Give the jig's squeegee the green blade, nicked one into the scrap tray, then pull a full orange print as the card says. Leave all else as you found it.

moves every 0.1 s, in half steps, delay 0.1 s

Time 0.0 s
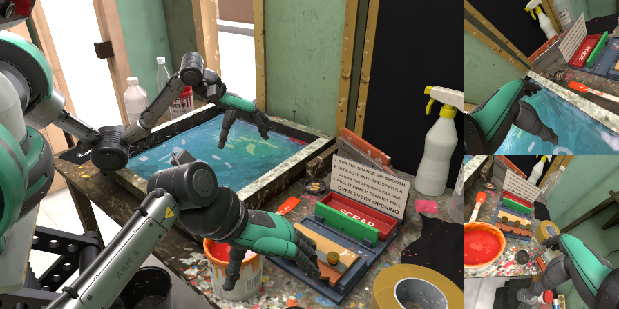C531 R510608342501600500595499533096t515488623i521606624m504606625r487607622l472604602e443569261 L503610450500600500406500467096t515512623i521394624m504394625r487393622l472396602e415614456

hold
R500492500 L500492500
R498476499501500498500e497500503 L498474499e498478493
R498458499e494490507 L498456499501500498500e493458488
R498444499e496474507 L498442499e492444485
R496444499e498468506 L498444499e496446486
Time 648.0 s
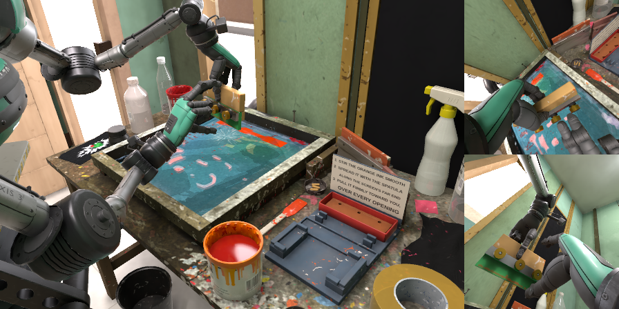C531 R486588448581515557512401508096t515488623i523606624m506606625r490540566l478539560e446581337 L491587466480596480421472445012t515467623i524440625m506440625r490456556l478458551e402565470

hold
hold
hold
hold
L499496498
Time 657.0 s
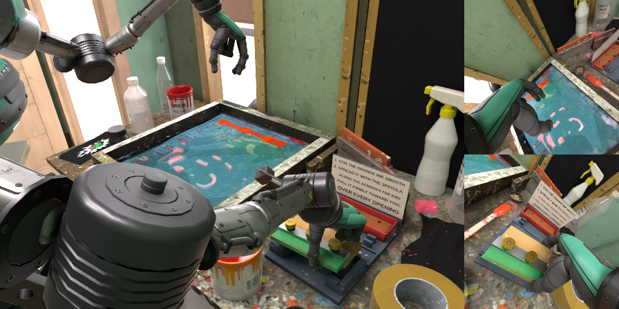C531 R542630374499600498571502570084t516498624i524597625m507598625r490543556l478542551e484545293 L495569470480596479421472445050t515486624i524420625m507421625r490460566l478461559e411559471

hold
Rm500476498
hold
Rt502546495
hold
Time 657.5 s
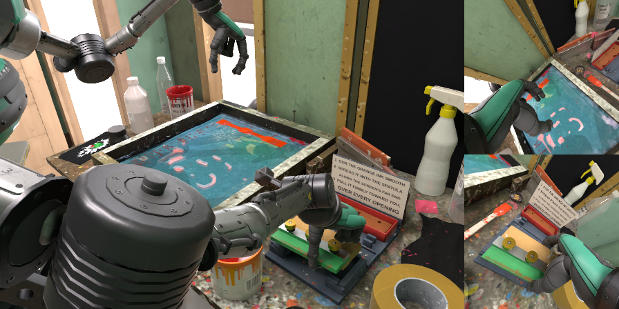C531 R542631374499600498571502570084t516499624i523597625m506598625r490543556l478542551e484545293 L495569470480596479421472445050t515486624i524420625m507421625r490460566l478461559e411559471

hold
Rt501547494
hold
hold
hold
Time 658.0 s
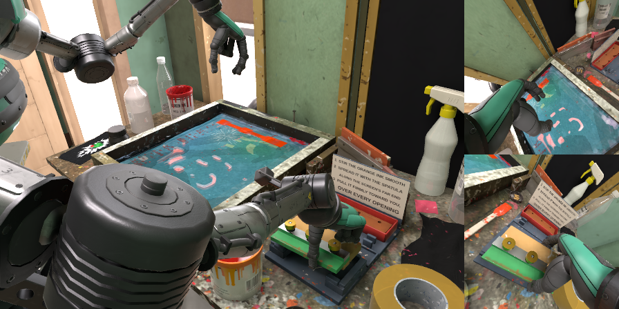C531 R542631374499600498571502570084t515499624i523597625m506598625r490543556l478542551e484545293 L495569470480596479421472445050t515486624i524420625m507421625r490460566l478461559e411559471

R498500499503500503500e504494501
R499506502507500506500
R499512502508500507500
R499516502510500507500t503546495
R500514500
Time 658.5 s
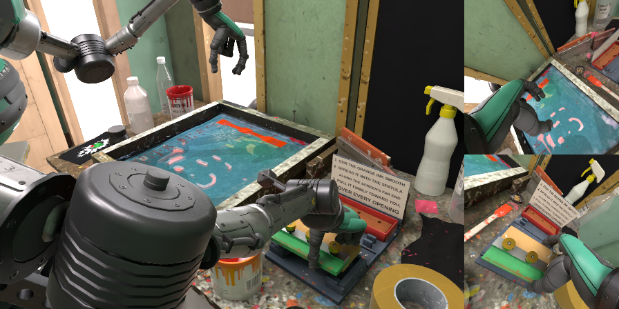C531 R541632374496600502571501570084t515499624i523597625m506598625r490543556l478542551e484545294 L495569470480596479421472445050t515486624i524420625m507421625r490460566l478461559e411559471

R498508499503500503500
R498502499t503547494
hold
hold
hold
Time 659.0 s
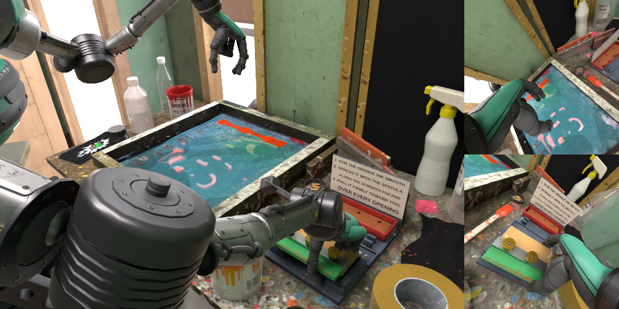C531 R541635374494600505571501571084t515499624i523597625m506598625r490543556l478542551e483547295 L495569470480596479421472445050t515486624i524420625m507421625r490460566l478461559e411559471

hold
R500500500
R500504500
R498506499
R498506499
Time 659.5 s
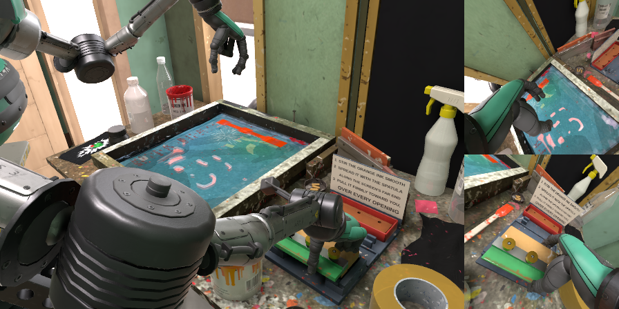C531 R541636374494600505571501570084t515499624i523597625m506598625r490543556l478542551e483547295 L495569470480596479421472445050t515486624i524420625m507421625r490460566l478461559e411559471

R500506500
R499504502
R498504501
R498502499
R500502500
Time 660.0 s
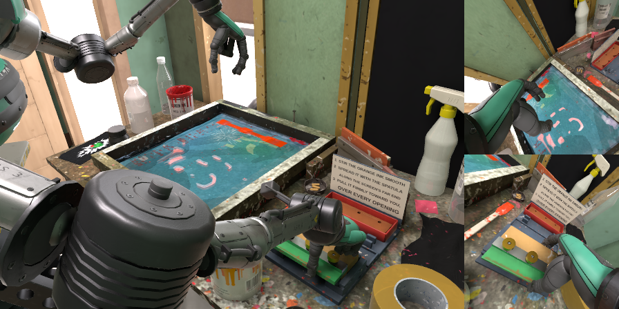C531 R541638374494600505571501570084t515499624i523597625m506598625r490543556l478542551e483548296 L495569470480596479421472445050t515486624i524420625m507421625r490460566l478461559e411559471

R500500500
R500502500
Rt503546495
R498502499
R500500500
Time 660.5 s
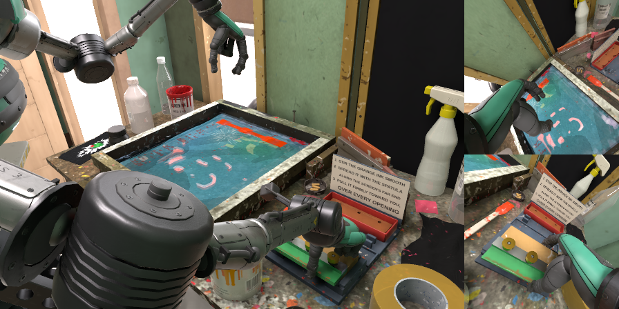C531 R541639374494600505571501570084t515498624i523597625m506597625r490543556l478542551e483549296 L494569470480596479421472445050t515486624i524420625m507421625r490460566l478461559e411559471

hold
hold
Ri498476501
hold
hold
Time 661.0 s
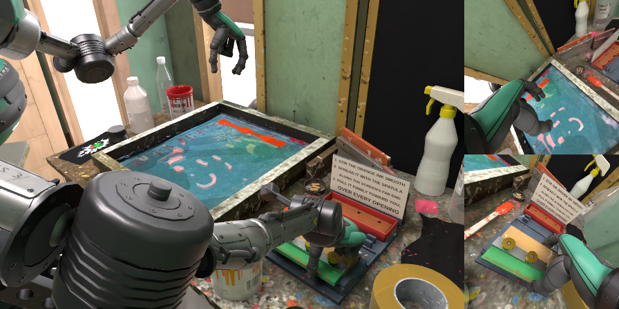C531 R541639374494600505571501571084t516498624i523597625m506597625r490543556l478542551e483549296 L494569470480596479421472445050t515486624i524420625m507421625r490460566l478461559e411559471

R498500499t501526500i499487501m500487500 L495500503t500505500i500495500m499495500
R498498499t500502500i500499500m500499500 L489500507t500511500i500490500m499489500
Rt500499500i500501500m500501500 L481500513t500515500i500485500m500485500e478492517
Rt500499500i500501500m500501500 L476498518t500517500i500484500m500483500e467484526
R500496500t500499500i500501500m500501500 L471498521t500517499i500484499m500483500e464486523
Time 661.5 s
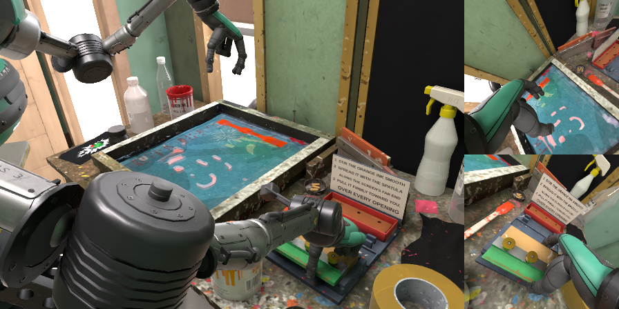C531 R541639374494600505571501571088t515496624i523599625m506599625r490543556l478542551e483549296 L493569471480596480421472445071t515496624i524410626m506410626r490460566l478461559e409558473

Rt500498500i500502500m500502500 L468498522
R500496500t500492499i500504500m500507500r500499502l500499501 L467500521
R498496499i500506499r500498506l501498505 L467500521
R500488500m500504500r500499505l500498504 L468498522
R500480500t500499500i500501500r500499503l501498504 L468498522
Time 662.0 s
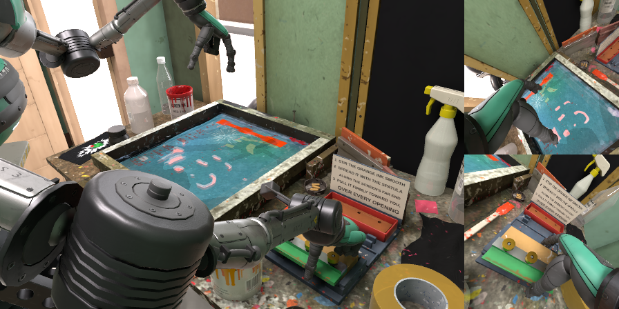C531 R541638374494600505571501571096t515488623i523605625m506606625r490542558l478541553e483548296 L484569477481596479421472445096t515512623i524394624m506394626r490460566l478461559e399556477

R500464500r500500502l501498503 L468500524
R498448499r500500502l501499503 L466500523
R500430500r500500502 L467498521
R500416500r500500502 L468498522
R501404498r500500502l500500501 L470498523
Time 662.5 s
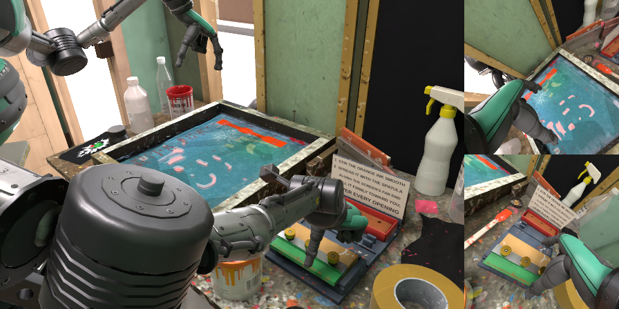C531 R541627374494600505571501570096t515487623i523606624m506606625r490541563l479538558e484544291 L476569483481596479421472445096t515512623i524394624m506393626r490460566l478461559e390555479

R500402500r500500502e505452475 L473500519
R500420500l500501501 L479500515
R498446499r500499501 L485500510
R500474500
hold
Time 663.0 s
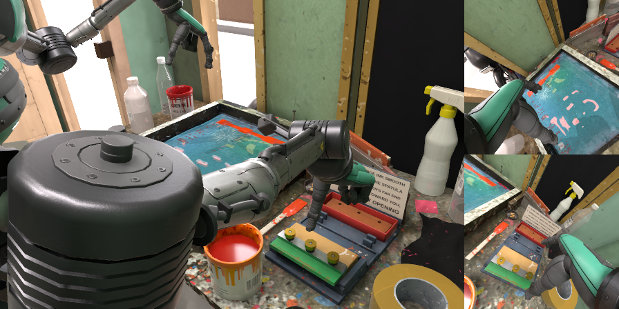C531 R541606374494600505571501570096t515488623i523606624m506606625r490541566l479539559e485534285 L470569487481596480421472445096t515512623i524394624m506393626r490460566l478461559e384554480

R500500500
hold
hold
hold
hold
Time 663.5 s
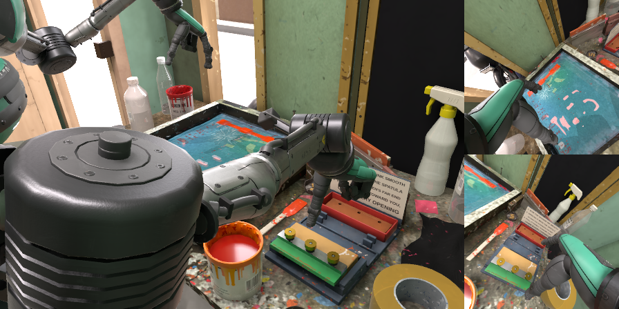C531 R541605374494600505571501570096t515488623i523606624m506606625r490540566l479539559e485534285 L469569487480596480421472445096t515512623i524394624m506393626r490460566l478461559e384554480

hold
hold
L500502500
hold
hold
